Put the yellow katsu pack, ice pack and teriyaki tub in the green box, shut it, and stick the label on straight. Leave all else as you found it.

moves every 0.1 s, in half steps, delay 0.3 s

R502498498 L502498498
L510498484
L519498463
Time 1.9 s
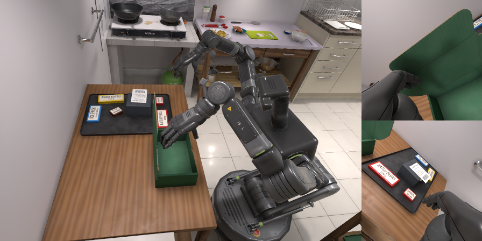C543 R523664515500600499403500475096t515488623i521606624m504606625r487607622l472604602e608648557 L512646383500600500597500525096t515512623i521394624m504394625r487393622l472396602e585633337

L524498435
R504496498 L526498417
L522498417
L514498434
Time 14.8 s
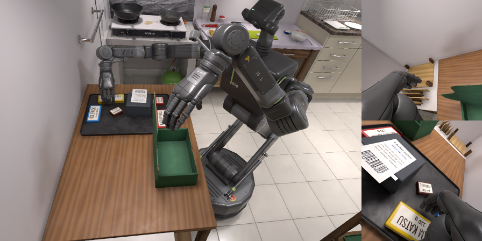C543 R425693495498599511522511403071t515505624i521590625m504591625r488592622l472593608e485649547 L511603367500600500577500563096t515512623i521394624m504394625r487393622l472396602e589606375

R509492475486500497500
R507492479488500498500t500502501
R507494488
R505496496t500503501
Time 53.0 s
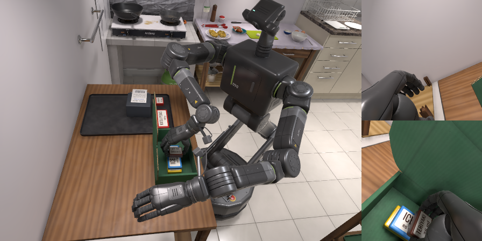C543 R511684398500600501401500487052t515512624i521578625m504578625r487578622l472590609e503615471 L491659328453588503585545528055t515488624i521418625m504418625r488417622l473416609e600650367

hold
hold
hold
hold
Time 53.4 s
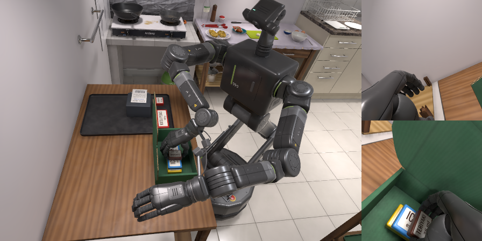C543 R511688398500600500401500487052t515512624i521578625m504578625r487578622l472590609e504617470 L491659328453588503585545528055t515488624i521418625m504418625r488417622l473416609e600650368

R500496504
R499498506
R497498505
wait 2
Rt501514499i499493500r501497499
hold
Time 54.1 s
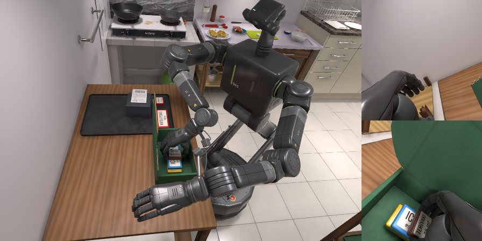C543 R510688398500600500401500487052t515512624i521578625m504578625r487578622l472590609e503617471 L491659328453588503585545528055t515488624i521418625m504418625r488417622l473416609e600650368

R501494503t500507500i500496500m500498500r500499500 L499496506
R501492503t499500500i501500500m501500500r499500500 L499496511
R501484503t499499500i501501500m500501500r500501500l500501500 L497496514
R501476503t500499500i500502500m500502500r500502500l500502499 L499498515
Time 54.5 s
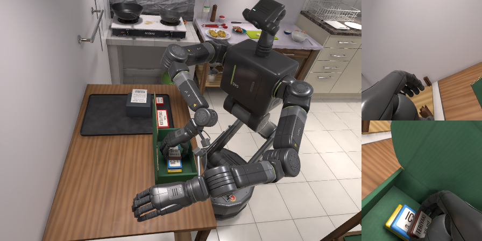C543 R510688398500600500401500487052t516512624i521578625m504578625r488577621l472590609e503617471 L491659328453588503585545528055t515488624i521418625m504418625r488417622l473416609e600650368

R503458511t500498500m500503500r500503500l500503499 L498498517
R508438523498502504500t500498500i500503500m500503500r500503500l500504499 L497498519
R515430549496502507500t500496500i500506500m500506500r500508500l499506498e490450527 L495496522
R521436579496504512500t500498500l500503499 L494496524e503500499
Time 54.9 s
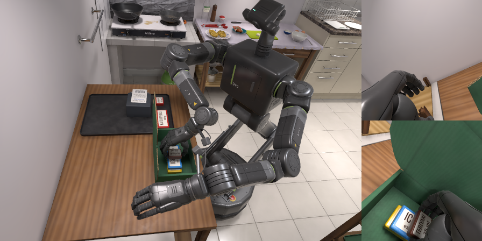C543 R510686398500600500401500487055t515510624i522580626m504580625r488579621l473590609e503616471 L490659330453588502585545528055t515488624i521418625m504418625r488417622l473416609e600651368

R520452603495504513500l500501500 L495496527
R514460614493506517500l500498501 L494494524
R503468617492506519500l500497501 L495498527
R491470615492506519500l500497501e482452563 L493500526
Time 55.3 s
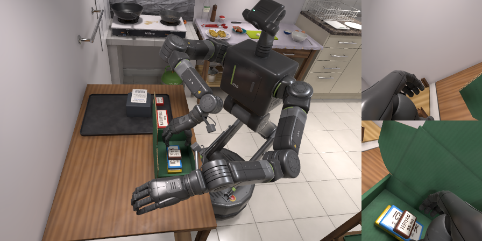C543 R512675406496600498401495488064t515507624i521585626m504585625r488586622l472595607e501608476 L489659333453588503585544528055t515488624i521418625m504418625r488417622l473416609e600652368

R475472611492506519500l500497501e497426569 L493498526
R460470610491508520500e505418575 L494498524
R444468602493508521500e497440582 L494496524
R429468587493508521500e484466589 L495498522
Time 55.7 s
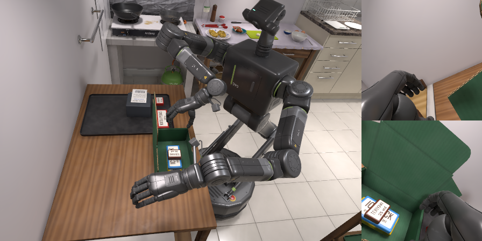C543 R513668427484598493402483492065t515507624i521586626m504586625r487587621l472591608e496600488 L488659338453588502585545528055t515488624i521418625m504418625r488417622l473416609e601652368

R413466567494508520500e478486593 L494498520
R400466547492508519500e480494589 L495498518
R397468524493506517500e482506577 L497498514
R397470502493506517500e482516556 L500496513
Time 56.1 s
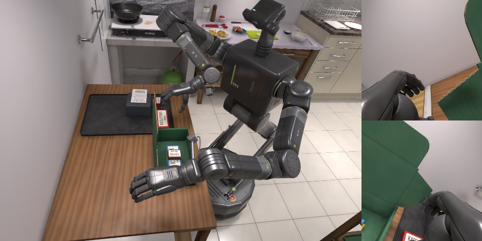C543 R503662446470595489405470498065t515507624i521586626m504586625r487587621l472590609e496588503 L487659341453588502585545528055t515488624i521418625m504418625r488417622l473416609e600653368

R408472485495504513500 L499498511
R428478478497502510500 L500496509
R456486481499502506500
R480492491
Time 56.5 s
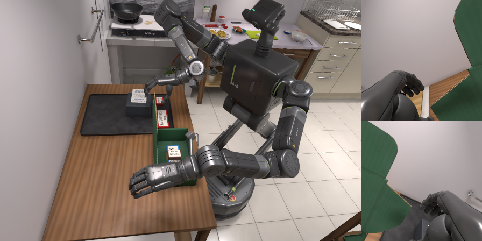C543 R485657452461591487408461503065t515507624i521586626m504586625r487587621l472590609e492588518 L486659344453588502585545528055t515488624i521418625m504418625r488417622l473416609e600654368

R496496498499500502500
hold
L501498503
hold
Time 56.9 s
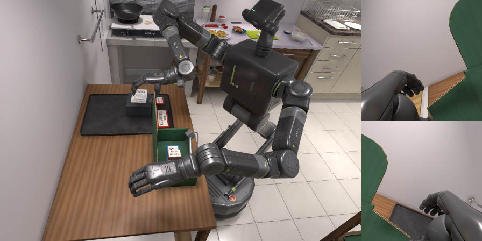C543 R472653448455588486411456505065t515507624i521586626m504586625r487587621l472590609e491590520 L486659345453588502585544528055t515488624i521418625m504418625r488417622l473416609e600654368

hold
R503498499 L502498501
R505500498 L502498501
hold
hold
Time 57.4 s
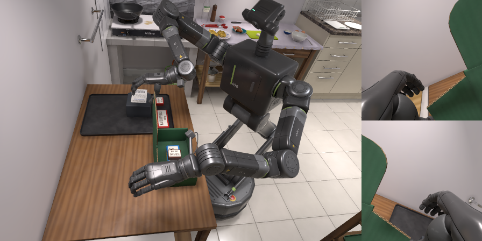C543 R472653448455588486411455505065t515507624i521586626m504586625r487587621l472590609e491590520 L486659345453588502585545528055t515488624i521418625m504418625r488417622l473416609e600654368

L502498501
hold
Rt500503500i500498500m500497500r500497500l500497500 L501498503500498500500
R499498497t500505500i500496500m500495500r500495500l500495500 L502498510
R499498493 L501498516
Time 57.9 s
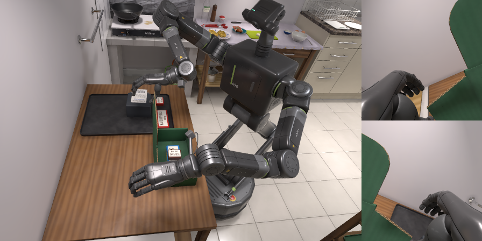C543 R472654447455588486411455505065t515507624i521586626m504586625r487587621l472590609e491590520 L486659345453588502585545528055t515488624i521418625m504418625r488417622l473416609e600654368

R499498488t500505500m500499500 L500496518
R504498488t500513499i500494499m500497499 L501496516
R510496490t500503500i500498500m500499500 L508496515
R514496494t500496500i500501500m499500500 L515498515
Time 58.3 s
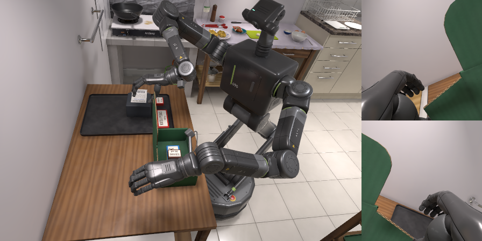C543 R472654446455588486411455505057t515511624i521583626m505582625r488583621l472585609e491590519 L486659347453588502585544529055t515488624i521418625m504418625r488417622l473416609e600654368

R514496496t500492500 L521498516
Rt502493500m500501500 L526498519
L532498521
Rt505496501 L535498523t505501501
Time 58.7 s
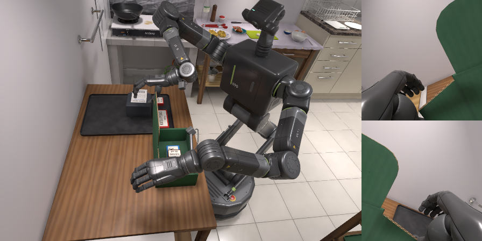C543 R473654445455588486411455505050t513516624i521580625m504581625r488583621l472584609e491590517 L487659349453588502585544529054t513488624i521418625m504418625r488417622l473416609e602655368

L538498531t507502501
Rt506498501 L540496539t508502501
Rt507499500 L537496549t509502500
Rt507500500 L530498554t509501500
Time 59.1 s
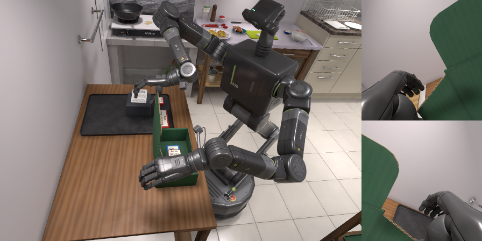C543 R474654444455588486411455505057t511510624i521582625m504582625r488583621l472584609e491590517 L493659352453588502585545529054t510487624i521418625m504418625r488417622l473416609e607657367

Rt507500500 L519498558
Rt507500500 L509498559t505499500e505508503
L501498557t503498500e498506504
R503498499 L498498551
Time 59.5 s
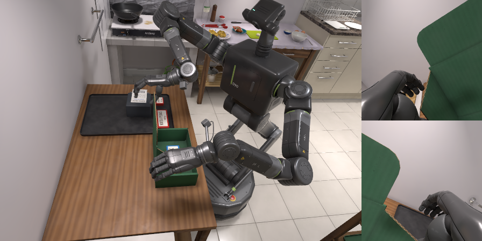C543 R474653445455588486411455505056t514511624i521582625m504582625r488583621l472584609e491590517 L500659360453588502585545529057t516490624i521418625m504418625r488417622l473416609e614660366

R513498498 L498498533t501498500
R523498494t503499500e508490481
R534496491 Lt500499500i502501500
R537496490 Li502502500
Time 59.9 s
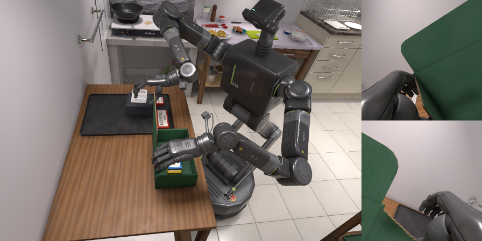C543 R474654444455588486411455505055t516512624i521582625m504582625r488583621l472584609e491590516 L500659369453588502584545529055t518488624i520417625m504418625r488417622l473416609e614661366

R543498487
R546498481t507499500 Lt500500501
R548498473 Lt500501501i503502501
R544498469 Lt500501500
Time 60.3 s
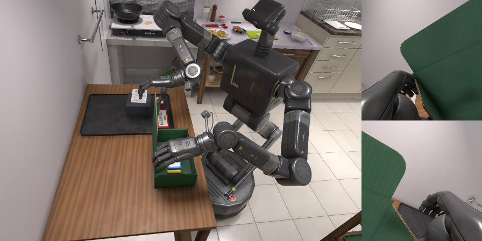C543 R480654443455588486411455504056t513511624i521582625m504582625r488583621l472585609e492589513 L500659370453588502584544530055t517487624i519417625m504418625r488417622l473416609e614662367

R538498463e519498447
R531498458t503501501e521496448 Li502502500
R523496456t502501501 Lt501500500i501502500
R514496460t501501500 L501498503499500502500t501500500
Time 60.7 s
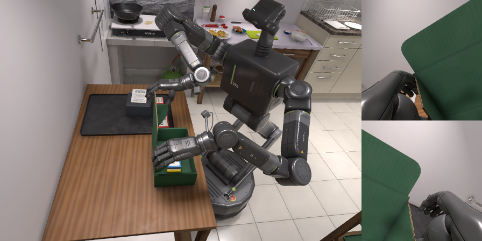C543 R488654438455588486411455505057t517510624i521582625m504582625r488583621l472584609e495589505 L500659370453588503585544530055t516488625i522418626m504418625r488417622l473416609e614662367

R506498476t501501500 Lt501500500
R503498490t501501500 Lt500499500i499500500
Rt501500500
Rt501500500
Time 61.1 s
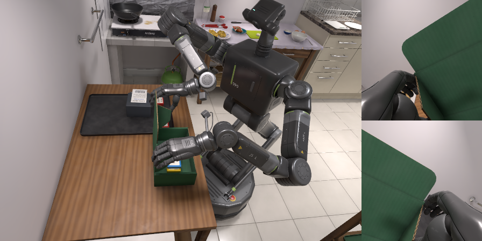C543 R492654430455588486411455505055t517512625i521582625m504582625r488583621l472585609e498588495 L500659371452588502584545529055t515488625i523419626m504418625r488417622l473416609e614662367

Lt501500500
Rt501500500
R499498502495498493500t500496500i500503500m500503500r500503500l500502500 L497498501506504494500t502503500i499496500m500497500r500497500l500497500
R492500502489494483500 L491500500513512484500t502504500
R487502502485490472500t501495500 L487502500521518477500t502504500r500498500
R485506503483486468500l500501500 L487504502523520474500t502503500m500499500
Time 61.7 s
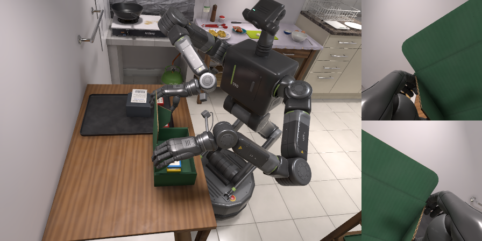C543 R492654429455588486411455505055t516512625i521582625m504582625r488583621l472585609e499589494 L500659371452588502584545529054t514488624i522419626m504418625r488417622l473416609e614662367

R487506502480482469500 L489506503525520475500t502502500
R492506502478478473500t502499499e468526578 L494504503526522480500
R496506500477472479500 L495504504526526485500
R499506497478470486500 L499504506524530493500
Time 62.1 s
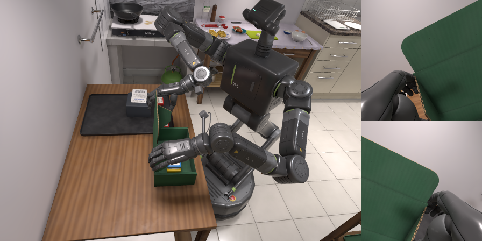C543 R491654429470592476405470503062t514508625i521585625m504585625r487585621l472587609e493591504 L498660371465592517592530525061t514492624i521416626m504416625r488415622l473413609e609657366

R502506496480466494500t503500500 L501506507520534497500
R507506495485464499500 L502506510516538504500
R510506494488460505500t503500501e490526549 L505506512510540507500
R514508491492460507500e492522541 L509508514506540510500t502500500
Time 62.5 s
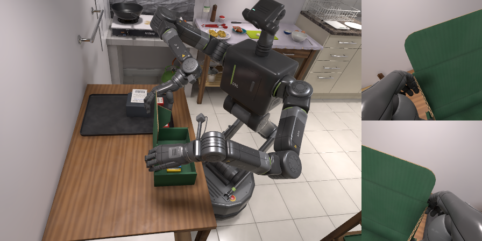C543 R490656428489591460402484489062t514507624i521585625m504585625r487585621l472587609e487597519 L498661372480591537598516512061t515492624i521416626m504415625r488415622l473413609e601654368

R518510491494460511500t502501501e495518531 L513510514502538513500
R524514493497462514500 L518512514499538515500
R531518494500462518500 L520518513496538516500t502499500
R535522494503464520500t501502500 L520522513491536518500
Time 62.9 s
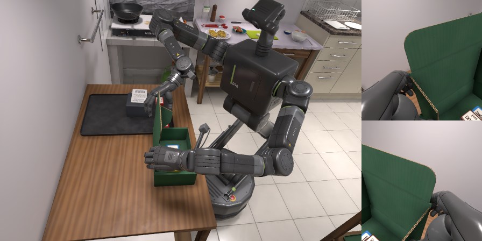C543 R492657426499587451407481469063t516507624i521585625m504585625r487585621l472587609e485602529 L498663374488587548598519491062t515493624i521416626m504415625r488415622l473413609e596653371

R536528496508466520500t500502500 L519526512488534519500t501499500i501500499
R533534497510468524500 L518532514483532520500
R531536496513470527500i500499500 L516530513479532523500t500498500
R528536494515472528500i500497500e500492470 L512528511478530525500
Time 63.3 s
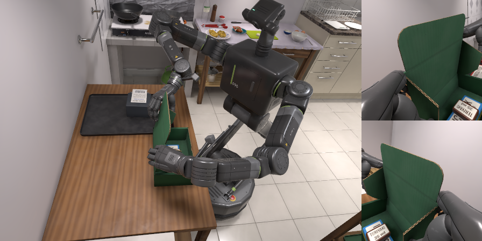C543 R497661424503587451422472444062t516508625i521585625m504585625r488585621l472587609e484606532 L502666376491587549589529464062t516492624i520414626m504415625r488415622l473413609e593655372

R521526495513478523500t499503500i500497500m500499500r500495500l500496500 L510520507483524518500t499497500
R511514497507488513500t500508500i500495501m500498500l500495500 L507510504490512510500i500503501
R504504500503496504500t500513499i500493500m500497499 Lt499497501
Rt501507500i501496500m500499500 Li500503501
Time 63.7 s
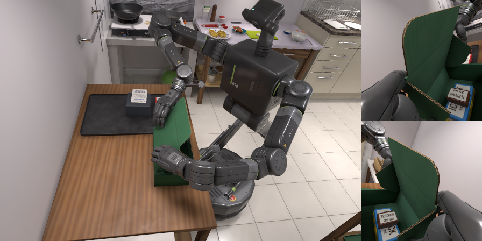C543 R502668424497591458441465428063t516508625i521588625m504585625r488585621l472587609e484606528 L504672378488591540574535443063t516493624i521413625m504415625r488415622l473413609e593658373

Rt501503500 Lt501496500
Rt501500500 Lt501498500i500502500r500502500l500502500
Rt501499500i500498500 Lt501493500i500504500m500502500r500505500l499503500
R504500500505494498500t501499500m500501500 L502494496t500497500i500502500m500501500r500502500l500502500
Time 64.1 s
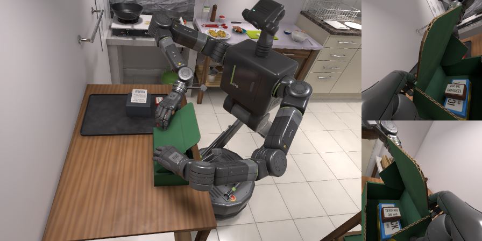C543 R504670424495592461447464423056t515513624i520586625m504582625r488581621l472582609e484606526 L505673378486592537569536437063t514493625i521414625m504415625r488415622l473413609e593659374

R508506502514486496500t501499500i500499500 L502488488t500501500i500499500m500499500r500498500l500498500
R512512502520478492500t501499500 L504470484500496500500t500503500m500498500r500495500l501497500
R516520504524474490500 L506450489502492501500t500503500i500497500m500497500r500495500l500497500
R512518502524474490500 L511432497502482501500t500506500i500494500m500492500r500492500l500493498
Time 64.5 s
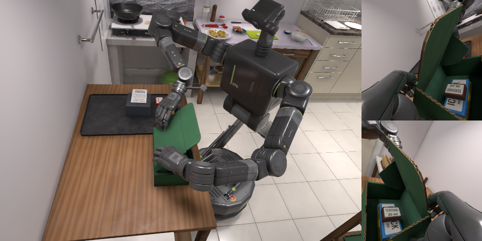C543 R503670424495592461447464423059t515511624i521586625m504583625r488581621l472582609e484605526 L505673378486592537569536437061t515491625i521414625m504416625r488418622l472415609e593658373

R506514501521476491500t500501500i501498501e513466484 L515426506504472502500t501511500i500489500m500487500r500488500l500489496e542496477
R504508500515482492500t500499500i501496501m500501500r500505500l500505500e509478487 L521426516505464503500t501515499i500487500m500484500r500488500l500488495
Rt500499500e504492493 L524438527506462501500t501513498i500490499m500486500r500489500l500490495
Ri501495500 L520458526506470501500i500493498m500492500r500492500
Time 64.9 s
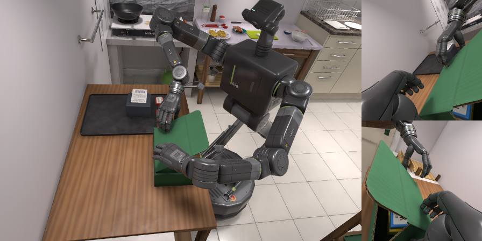C543 R506672425504596472457476413062t515509624i520588625m504584625r488581621l472582609e486599526 L505667376484592537571536440066t514494625i521412626m504414625r488413622l472411609e594656372

L512478515r500494500
hold
Ri500495500
R502498501500500500500 L501498503500500500500
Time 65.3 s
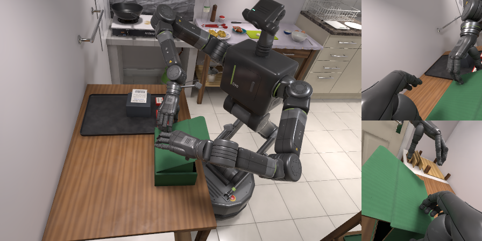C543 R506674425510597480465485407062t515509624i521587626m504584625r487585622l472587609e487596525 L509654379475591535583538459096t515510624i521399626m504395625r487397622l472398603e605658367

Ri500495500
hold
Ri500496500
hold
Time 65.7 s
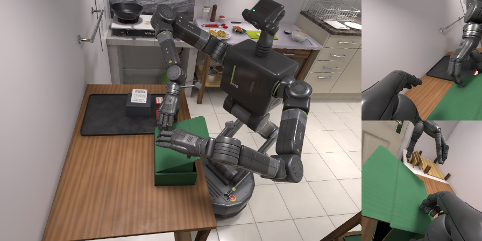C543 R506674425510597480465485407062t515509624i521586625m504584625r487585621l472587609e487596525 L509653380474590535584539463096t515512623i521399626m504394625r487393622l472396603e606658367

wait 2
R500502504 L511486517502486501500
R499504506e495510504 L522476535502472501500
R498504508502500501500e495510504 L531472548504464502500
Ri500496500e497506501 L532476555505464503500
L532484560505464503500
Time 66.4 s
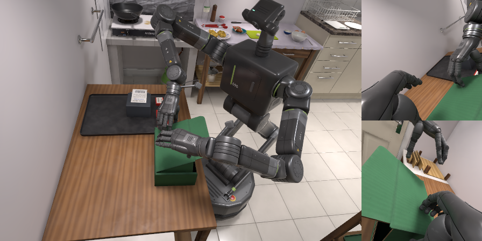C543 R506673425510597480465485408061t515508624i521585625m504584625r487585621l472587609e487596525 L509653381473590535585539465096t515512623i521399626m504394625r487393622l472396603e607658367

R499500502 L534488563505464503500
R493480501503498499500e504490505 L539494571506464501500
R481460497503496499500e509482509 L544500575506466501500
R459444483505490498500e507484508 L538512556504478500500
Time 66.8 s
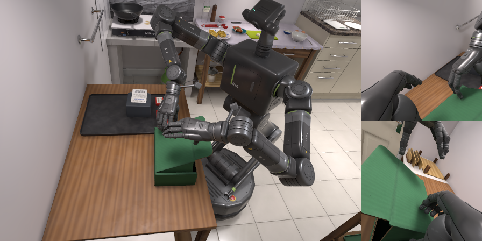C543 R506674425510597480465485407061t515508624i521585625m504584625r487585621l472587609e487598526 L515648390464589529590541488096t515512623i521399626m504394625r487393622l472396603e617660365

R438450467508484498500i500501500e497508494 L526526527502490501500t500501500
R420472446509476496500i500503500e478554473 L518536505
R417508434510472494500i500503500e469588447 L513540500
R428542430510468494500i500502500e473598422 L513538500e520514504
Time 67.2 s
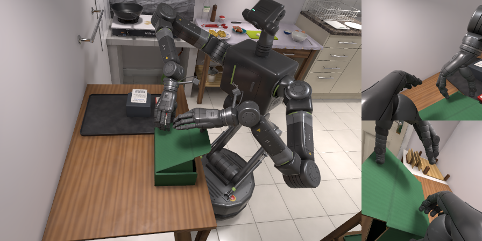C543 R502668425511598482468487406059t515508624i521581625m504584625r487585621l472587609e488595527 L522648403457587523590542508096t515511623i521399626m504394625r487393622l472396603e622662365

R443564429510468494500 L512538502e531518510
R465578434509472496500 L512538502t500501500e532518512
R479580441508478498500 L512538502e532518512
R496572460505484498500 L512544504501500503500t499500500
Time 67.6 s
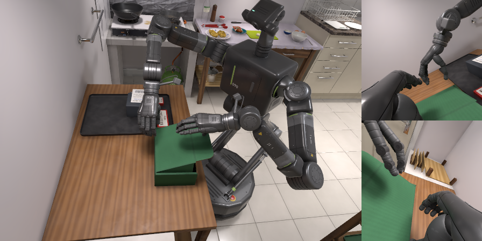C543 R487668413517598491484494401061t515508624i521584625m504584625r487585621l472587609e483609518 L525656403457587523590542509096t516512623i521399626m504394625r487393622l472396603e628666366

R506548476 L510542503500500504500
R518522491499496502500 L507540504
R527510501 L507540504499500506500
R522502505 L505538503499500506500
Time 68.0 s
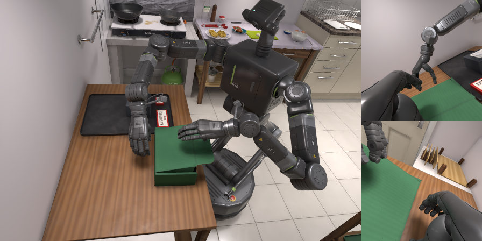C543 R482683402521598500500500400061t515508624i521584625m504584625r487585621l472587609e484623501 L527664404457587523590543509096t516512623i521399626m504394625r487393622l472396603e634670368

L504536502499500506500
L502524501
Lt499500500
hold
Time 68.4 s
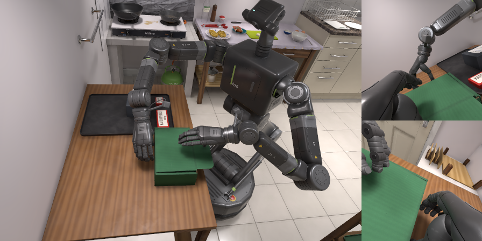C543 R486686400520598501502500400061t515508624i521584625m504584625r487585621l472587609e485625500 L528671404454586523589546509096t515513623i521399626m504394625r487393622l472396603e640674371

L501502503
R502498501
L504508500500500504500
L515524497500502509500
L521538495498502512500
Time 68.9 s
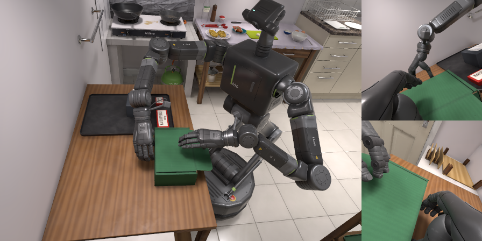C543 R486686401520598500502500400061t515508624i521584625m504584625r487585621l472587609e485625500 L528674404452585523588547509096t516512623i521399626m504394625r487393622l472396603e641675372

L518546496498502517500
L508544498498502517500t495500500
L503544499499500515500
L500534500498500512500t493498500
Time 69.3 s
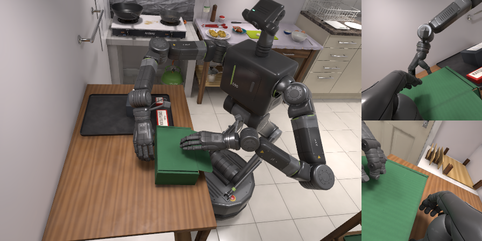C543 R487686401520598500502500400061t515508624i521584625m504584625r487585621l472587609e485625500 L531678403449583523586550508096t518513623i521399626m504394625r487393622l472396603e647676373

L500524500
Lt495497500r500501500
L497498501
L494482503t499497501
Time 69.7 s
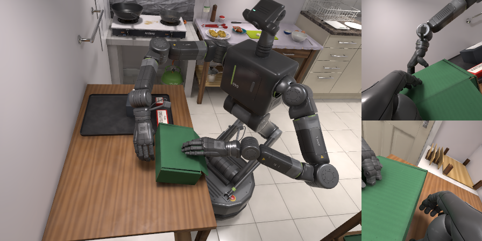C543 R487686400520598500502500400061t515508624i521584625m504584625r487585621l472587609e485625500 L532684403442578523581558507096t516514622i521399626m504393625r487392622l472396603e654678377

L490468502500500496500
L486458501500500491500t500496501
Rt501500500i501501500 L484452501500500487500t501494502
L477452501501500485500t501492502
